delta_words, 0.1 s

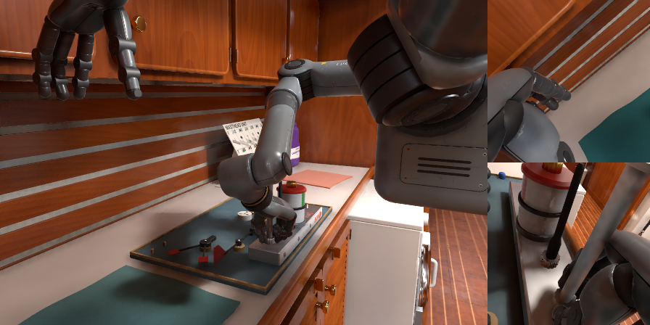R 58 326 757, -10 95 30, 89 -4 44, 18, tips 17 30 122, 25 65 124, 6 63 123, -13 40 65. L -182 -7 445, 0 100 1, 87 1 -50, 96, tips 17 13 122, 29 -106 123, 6 -107 125, -18 -107 121. Base. Camera 390, 0 20 98, 100 1 0

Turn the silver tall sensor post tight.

R left 1 away 2 cw 29 close 15t503522493i499488497m500492497r500500497 L left 1 away 1 B500500500
